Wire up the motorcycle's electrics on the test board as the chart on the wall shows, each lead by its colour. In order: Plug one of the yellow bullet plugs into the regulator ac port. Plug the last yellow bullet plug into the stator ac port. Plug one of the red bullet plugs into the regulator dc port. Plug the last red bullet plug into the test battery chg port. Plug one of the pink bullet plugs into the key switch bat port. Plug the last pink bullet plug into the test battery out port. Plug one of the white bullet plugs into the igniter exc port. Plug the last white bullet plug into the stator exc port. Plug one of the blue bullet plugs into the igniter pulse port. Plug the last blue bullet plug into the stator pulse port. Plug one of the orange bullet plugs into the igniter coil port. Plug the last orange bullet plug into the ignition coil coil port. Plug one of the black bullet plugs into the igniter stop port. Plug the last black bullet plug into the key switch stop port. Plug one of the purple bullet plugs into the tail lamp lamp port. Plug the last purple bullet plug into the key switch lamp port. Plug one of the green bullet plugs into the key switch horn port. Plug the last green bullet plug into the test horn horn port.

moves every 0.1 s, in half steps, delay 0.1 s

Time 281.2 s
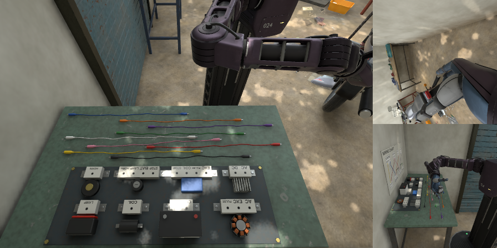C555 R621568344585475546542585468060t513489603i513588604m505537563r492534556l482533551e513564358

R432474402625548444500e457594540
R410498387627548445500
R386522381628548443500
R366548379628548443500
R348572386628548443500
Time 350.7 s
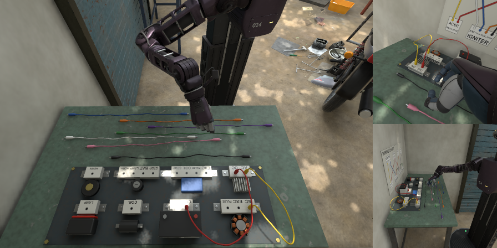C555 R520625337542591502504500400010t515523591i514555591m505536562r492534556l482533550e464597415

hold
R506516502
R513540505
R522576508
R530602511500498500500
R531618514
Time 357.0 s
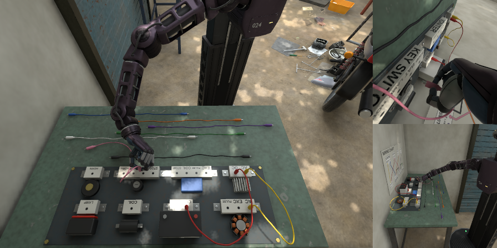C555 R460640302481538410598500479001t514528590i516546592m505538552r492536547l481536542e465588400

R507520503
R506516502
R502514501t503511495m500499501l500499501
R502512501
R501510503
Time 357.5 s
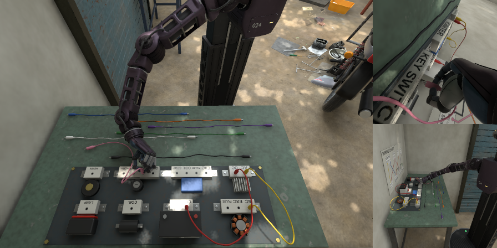C555 R461645302481535408598499479001t514528590i516546592m505538552r492536547l481536542e468594399

R499508502
R497508503t503512494i502489492
R495508502t503514493i503487491
Rt503517491i503485489
Rt503519490i504483488
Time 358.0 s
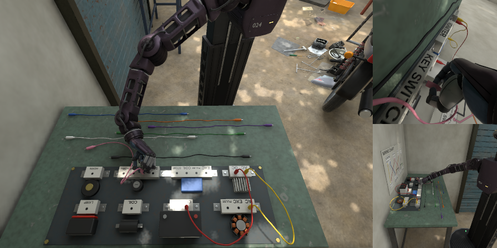C555 R460646302481535408598499479001t515528590i516546591m505538553r492537547l481535543e469595398

Rt503520488i504482486
Rt504522486i505480484
hold
R499506502
R499510502
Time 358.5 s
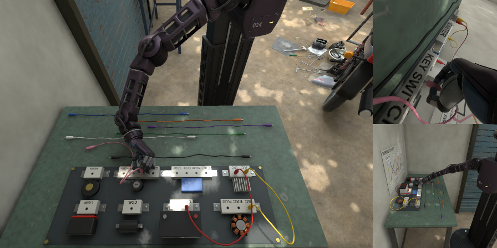C555 R460646302481535408598499479000t515529590i516546591m505538553r492537547l481535543e469595398

R499514502
R497518501
R497520503
R497522503
hold
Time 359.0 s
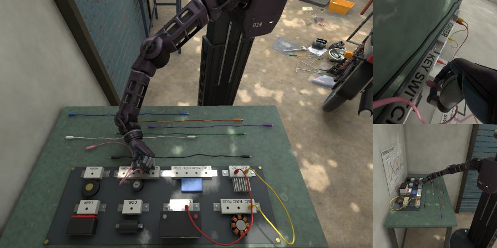C555 R460647302481535408598498479000t514530589i516546591m505538553r492537547l481535543e471597397

R497514501
R497512501
hold
hold
R499502502t505520488
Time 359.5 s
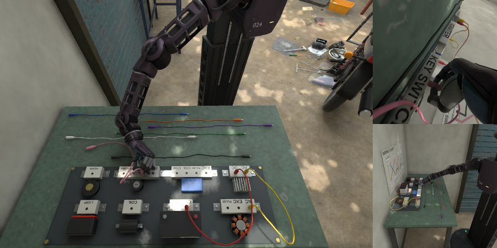C555 R460649303481535408598498479000t514530589i516547591m505538553r492537547l481535543e472598396

R502492501
R502490501499500502500
hold
hold
hold
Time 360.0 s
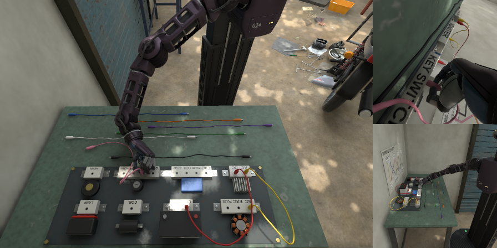C555 R460648303481535408598499479000t515530590i516546591m505538553r492537547l481535543e470596398

R501496503t502511495i503488493
R501498503500500500500t499500500i500499500
Rt500498500i500502500
R502498505t500496500i500504500
R505494515t499494500i499507499m500499502r500500501l500500501
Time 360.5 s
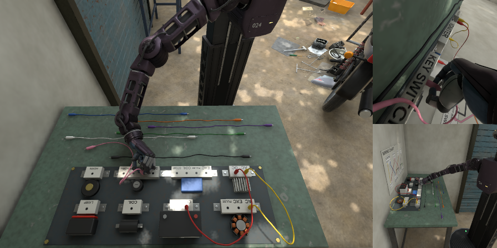C555 R460648303481535408598499479003t515528590i515549592m505538553r492537547l481535543e470596398

R505488527t499494500i499507499m500500505r500497503l501498502
R502474539501504498500t499498501i499505500m500500505r500499504l501498504
R500464545501508498500t500501500i500501500m500500505r500498506l501499503
R498458546503510499500m500500505l500500502e459432547
R488456543505514498500t500501500r500499504l500501503e466432541
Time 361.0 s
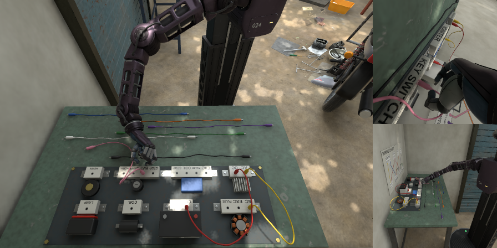C555 R459643310478536409597498475010t514523590i514556591m505537559r492534552l482533546e463590406

R477454534506520496500e474448541
R464452529507526494500m500500501r500500502e482468555
R447454527507534494500l500500501e487484559
R419462528509544493500e491494552
R398476526512554490500e495498537
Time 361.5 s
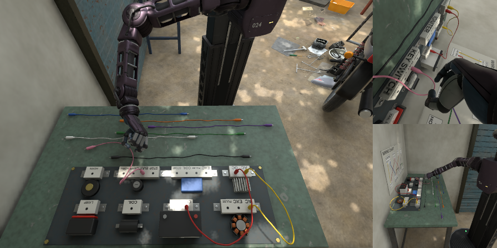C555 R450632318461542418589496455009t514524591i515555591m505537562r492534555l482534549e457578418

R387492522512558490500l501499501
R385506523514560490500
R388518525514558490500
R391526528512556490500
R393536529512552490500
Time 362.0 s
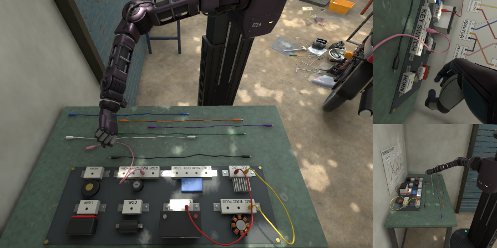C555 R422633325434555450558497419009t514524591i515555591m505537562r492534556l482533550e456578422

R407536527511542493500
R430528521508530496500
R456516514504518500500
R483504506
R497500503500502500500
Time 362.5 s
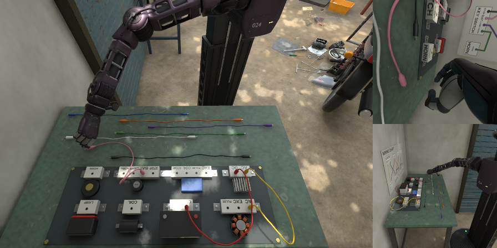C555 R404640331426561472535500406009t514524591i515555591m505537562r492534556l482533550e458580414

R503498503
hold
hold
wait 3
R506498502
hold
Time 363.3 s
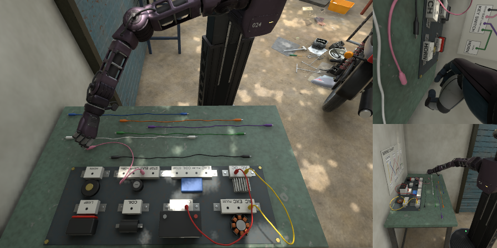C555 R403640331426561473534500406009t514524591i515555591m505537562r492534556l482533550e458580414

hold
hold
R503512503
R502530505500502500500
R500554506
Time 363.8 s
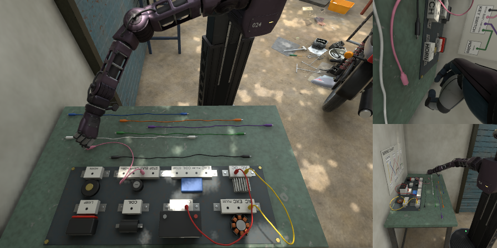C555 R403642332426562473534500406009t514524591i515555591m505537562r492534556l482533550e458580414

R500568506502504501500
R503562503
R506546502
R506526502
R506518502
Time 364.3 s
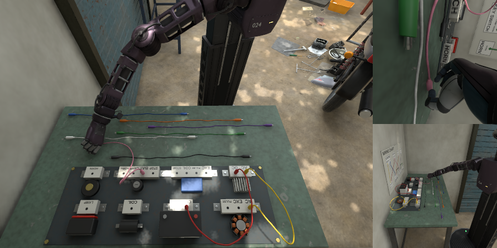C555 R402656332425562475532501405009t514524591i515555591m505537562r492534556l482533550e463591408

R504510501
hold
hold
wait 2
R503502503
Rt501499500
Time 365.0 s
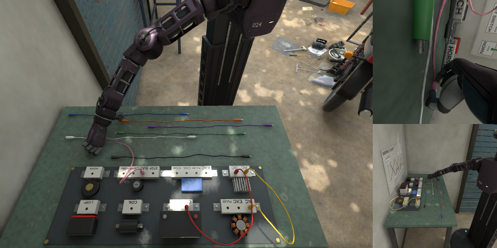C555 R403658332425562475532500405009t514524590i515555591m505537562r492534556l482533550e465593406

Ri500500501
hold
Rt502499501
hold
Rt501504500i501495500
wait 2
Rt500503500i500495500
Ri500495500
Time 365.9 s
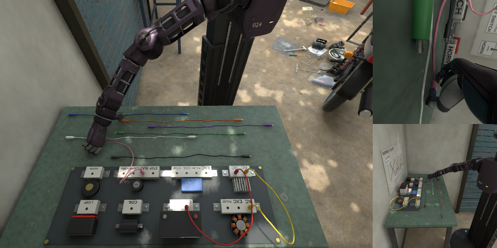C555 R402658332425561475532500405005t514527590i515552592m505537562r492534556l482533550e465593406

Rt500497500i500495500
R503504503i501495500
Rt501503499i501495498
Rt502514494i503488492m500500498r500500498l500500498
Rt503522488i504482486m500500497
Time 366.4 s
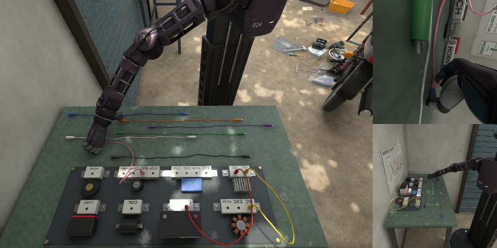C555 R403658332425561475532500405004t514526590i515549592m505537562r492534556l482533550e465593406

R503496503t503522487i505480485r500500497
R503482503t503522486i505479484m500500497l501500498
R506458502499504497500r500500498
R511428498495510490500t502518489i504482487m500500497r500500498l501500498
R522404491489516479500t502514492i503486490r500500498l500500498
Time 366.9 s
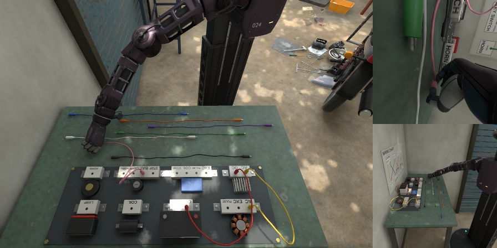C555 R402656332425562475532500405001t515529590i515548592m505537558r492534553l483533547e463591409

R536392479484524468500t501510494i502489493m500500497r500500498
R553394466480530461500t502513492i503486490r500500498l500500498
R571410454478534456500t502516491i503484489m500500498r500500498
R585434444475538452500t503518489i503482487m500501498r500501498l500501498
R596460438474540450500t503520487i504481485
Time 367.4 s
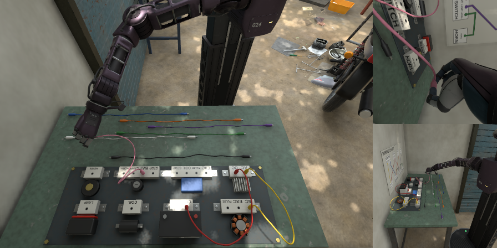C555 R412632327440578481508482402001t515529590i516548592m505537554r492533550l482533544e457579417

R601484435475542448500t503522485i505479483
R601494435475542448500r499501499l500501500
R600500437475542448500
R602500438473540447500l500501500
R602500438473540447500
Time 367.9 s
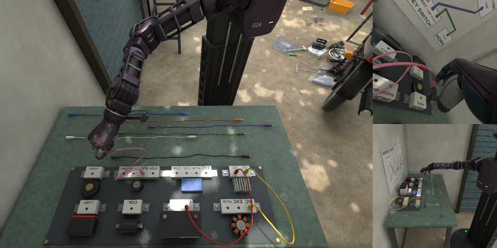C555 R437628311471593478463468413001t514529590i515548592m505538553r491535548l482534543e463590409

R604500434473540447500
R606498433473540447500r500501499
R606498433475540448500
R608500434476538450500
R611504432475538452500e594536431
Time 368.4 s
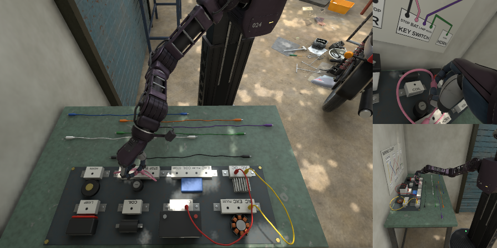C555 R463628294503592461424477439001t514529590i515548592m505538553r491536547l482535543e479606393

R606518433477534457500e594526437
R595538435480530463500
R572554450486522474500
R542554469492512486500
R516540487
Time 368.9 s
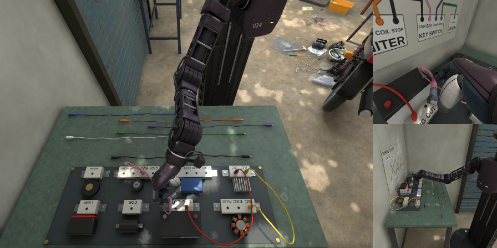C555 R487634278520580444406499465001t514529590i515548592m505538553r491536547l482535543e502612378

R503520497
R501506503t504518488i504481486r500501499l500500499
Rt503516491i503483489m500500499l500501499
Rt502512494i502487493
hold
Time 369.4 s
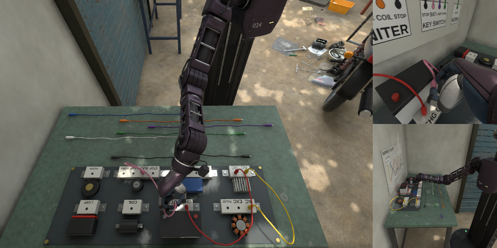C555 R489640276520579442406500467001t514529590i516548592m505538553r491536547l482535542e505612377

Ri502487492
R499498502t502514493i501486491l500499500
R497498501t502513494i501487492
Rm500500501
hold
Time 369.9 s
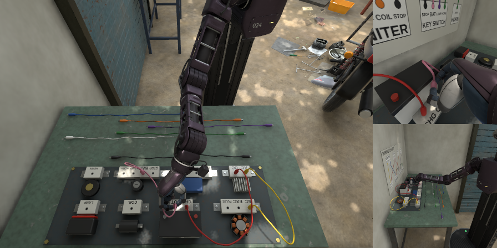C555 R489640276520579442406500467001t514529591i516548593m505538552r491537546l481535542e505612377

hold
hold
R503508503
R503518503499500502500
R504524506
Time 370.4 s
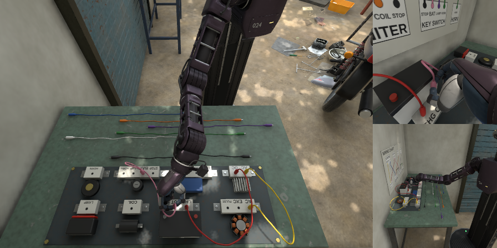C555 R489641276520579442406500467001t514529591i517548593m505538553r491537546l481535542e505613377

R502524505499500502500
R502522505499500502500
R501520503
R502514501
R501514503
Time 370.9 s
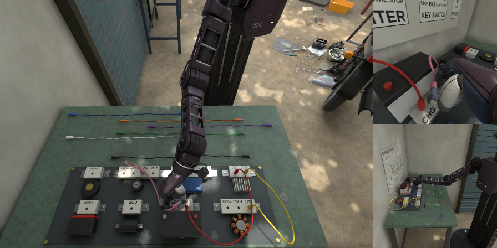C555 R489647276519579442406498467001t514529591i517548593m505538553r491537546l481535542e506614378

R501512503
R501510503
R501510503t502515492i501485490l501500501
Rt503517490i502483488
Rt503519488i503481486
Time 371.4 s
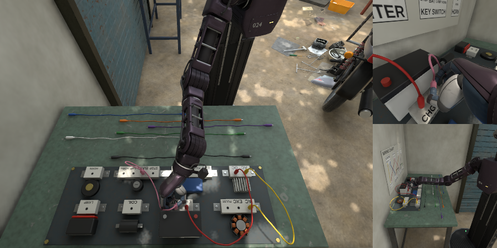C555 R489648276519579441406498467001t514529591i517548593m505538553r491537546l481535542e507614378

Rt504521486i504479484
R502506501t504523484i505478482
Rt504524483i505477481
hold
R501508503
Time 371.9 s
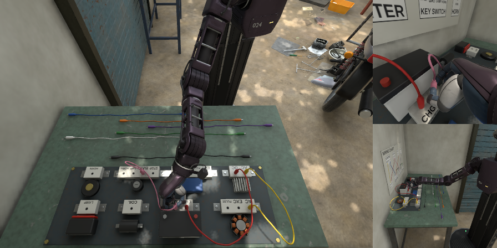C555 R489648276519579441406498467001t514529591i516548593m505538553r491537546l482535543e507614378

R501512503
R501516503
R502520501
R502524501
R502526501
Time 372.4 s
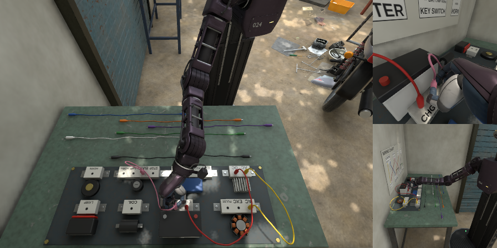C555 R489649277519578441406498467001t515529591i516548593m505538553r491537546l482535543e507614378

R502526501
hold
hold
R502506501
R502494501
R502492501
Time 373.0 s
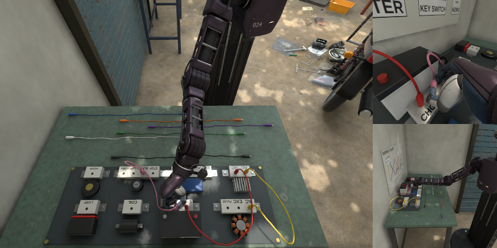C555 R489650277519578441406498467001t515529591i516548593m505538553r491537546l482535543e507614378

hold
hold
R502496501t503519487i504481486
R502498501500500500500t501507496i501493496
Rt500499500i500501500
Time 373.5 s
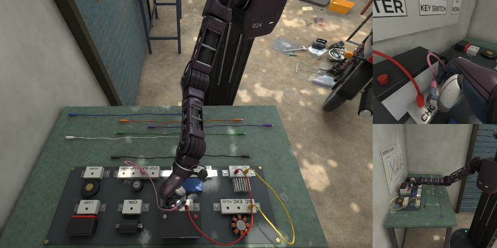C555 R489650276519579442406498467001t515529591i516548593m505538553r491537546l482535543e507615378

R500496504t500497500i500503500
R500488511t500494500i500505500
R497474520500498500500t500492501i499508499m500499504r500498503l500499503
R492452540502492501500t500496500i499506499m500500505r500499503e454510538
R488432560503482503500t500500499i499503499m500500505r500499504l500498505
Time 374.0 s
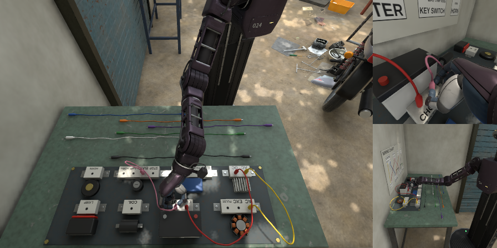C555 R488648278519579442406498466009t515523591i515553593m505538554r491536547l482535543e506615380

R492428580504464506500i500500499m500500505l500500503
R500434592506448507500m500499504r500498504
R512454600508436507500i500499500m500499504l501500501
R519472603509432510500r500499504l500500501
R523490605509430510500r500500502l500500501
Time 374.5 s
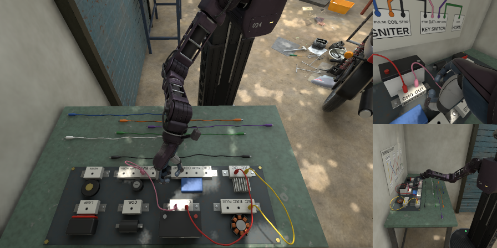C555 R488633297532582453421496439010t515523590i515556592m505537561r492534553l482534548e485615398

R523498605509430510500l500500501
R523506605510430508500r500500501
R521510604510432508500
R519516603510436508500
R518518601508442507500
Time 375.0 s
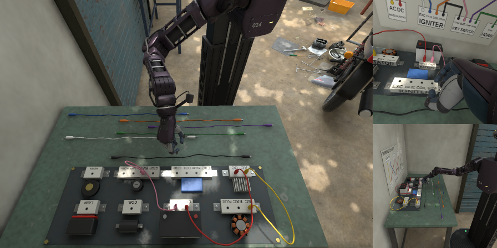C555 R493633323543588482467497406010t515523590i514555592m505536562r492533555l482533549e467604419

R515516580506456507500
R509512555503474503500
R505506527502486501500
hold
R502500501
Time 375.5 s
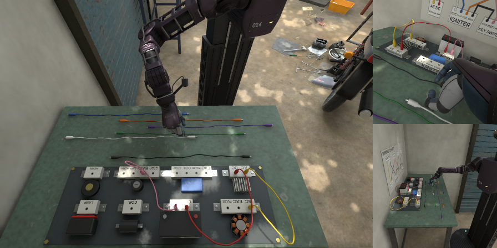C555 R496636341542591499498499400010t515523590i514555592m505536562r492533556l482533549e464600430

hold
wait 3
R503502499
hold
hold
hold
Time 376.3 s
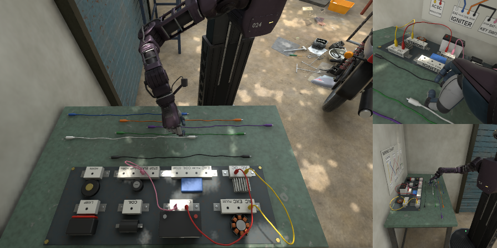C555 R496637341543590499499500400010t515523590i514555592m505536562r492533556l482533549e464600430

R513518505
R524540509502500501500
R536574513
R537592514
R530588511499500502500
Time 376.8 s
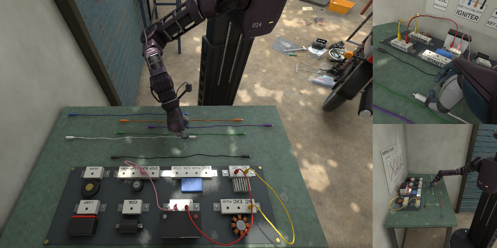C555 R500647342543590500499501400010t515523590i514555592m505536562r492533556l482533549e466603431

R517564506
R506538502
R502524501
R502512501
hold
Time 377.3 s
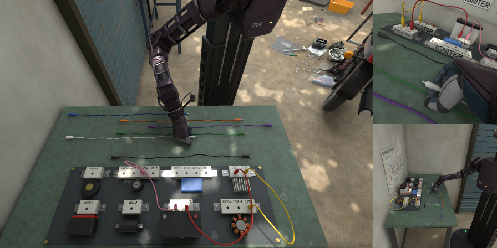C555 R503659344542591500499500400010t515524590i514555592m505536563r492533556l482533549e470609431

Rt499500501
R503506499
Rt498500502
Rt499499501i501495500l501499501
hold
Ri501495500
Ri500495500
Ri500495500
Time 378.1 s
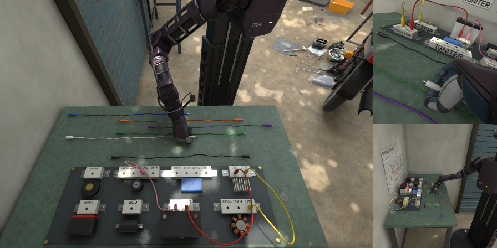C555 R503659344542591500499500400007t515524589i515551592m505536563r492533556l482533550e470609431

Ri500495500
Ri501495499
Ri501495499
Rt499504500i501496497
Rt500513496i502488492m500500498r500500498l500500498
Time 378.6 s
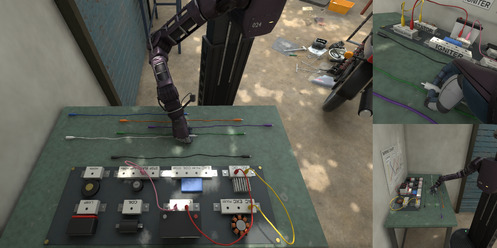C555 R503659344542591500499500400004t516523589i516545592m505536563r492533556l482533550e470609431

Rt501521490i504482484m500500497
Rt502523488i505480483r500500497l501500498
R503498499t502523487i505479482m500500497l501500498
R503484499m500500497r500500498
R503464497495496507500t502523486i505478481r500500498l500500498
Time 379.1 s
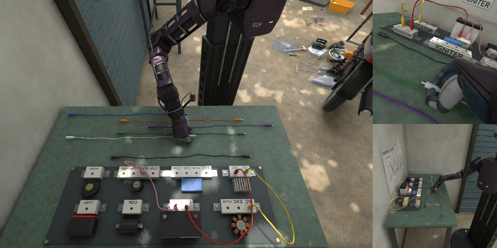C555 R503659344542591500499500400001t516526590i516544592m506536559r492533553l483533548e470609432

R505444493486486516500t503524485i506478480m500500497r500500498l500500498
R508434490473474526500
R510430485463462537500m500500497r500500498l500500498
R511434476455456545500
R513440471451452550500
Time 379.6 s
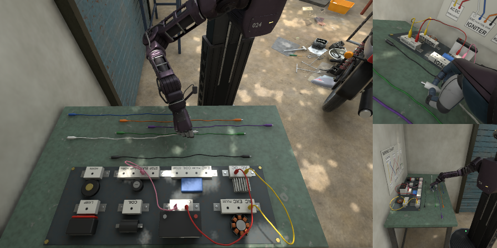C555 R504646342527596490516486402001t515527591i516544593m506537555r492533551l482533545e466604432

R517450466451450550500m500501499r500501498l500501499
R521460461451450550500
R523472455450452549500
R523480449450452549500
R524488447450452549500
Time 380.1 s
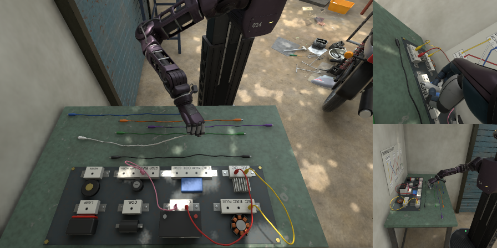C555 R506635332498590456562467429001t515527591i516544593m506537553r492534548l482534544e462596426

R526494448451450550500
R527500446451450550500m500500499r500501499l500501499
R526504441451452550500
R523512438454456545500
R519520439460462538500
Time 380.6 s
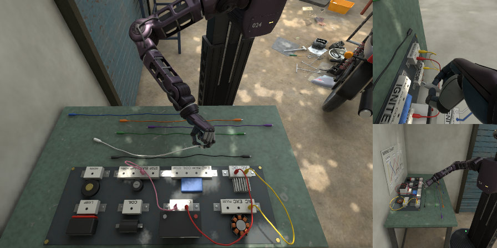C555 R511632319491564423593478470001t515527591i516544593m506537553r492534548l482534543e461588411

R513524441469468531500r499501500
R508526450482480521500
R506526462
R505520481
hold
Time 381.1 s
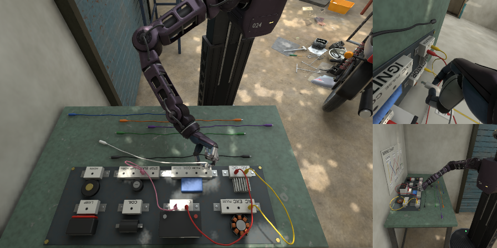C555 R515637303499539408600501499001t515527591i516544593m506537552r491536547l482535543e467587396

hold
hold
hold
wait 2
R503506503498500499500
R505516504494500498500
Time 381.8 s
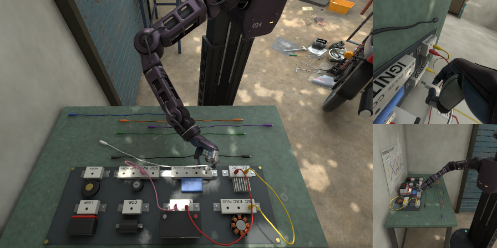C555 R515638302499539408600500499001t515527591i516544593m506537552r491536547l482535543e468588395

R506522507493500497500
R506522507493500497500
R505520504
R504518501
R502516501
